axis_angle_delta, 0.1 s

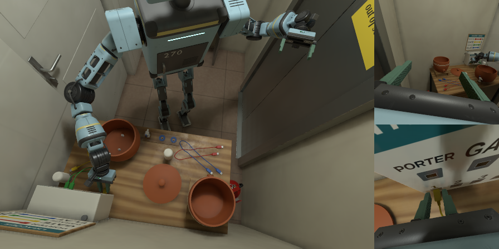R 568 -565 95, 53 -27 -80, -46 -89 0, 26. L 342 434 483, 72 -69 -7, -69 -70 -19, 110. Base. Camera 725 -266 1103, -32 19 -93, 34 94 7

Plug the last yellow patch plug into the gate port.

right position: -3.1 0.0 2.4; rotation: 0.00 -0.01 -1.00 3.7
left position: 0.0 0.0 0.0
base: 0.0 0.0 0.0
